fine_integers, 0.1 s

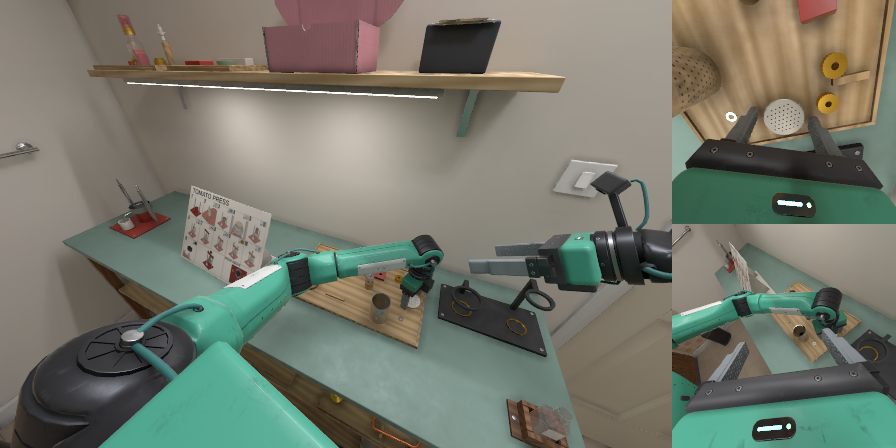R 510 -17 385, 13 81 -58, 91 -33 -25, 110. L 648 101 25, 0 0 -100, 97 -24 0, 75. Base. Camera 129 49 658, 67 46 -58, 56 -83 0
50992,-1733,38483,-19612,-12008,-7780,11000,64770,10050,2460,24761,19317,-39,7461,0,0,0

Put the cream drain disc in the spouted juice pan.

51012,-1729,38475,-19620,-12017,-7781,11000,64785,9980,2458,24759,19321,-40,4961,8,-21,-1
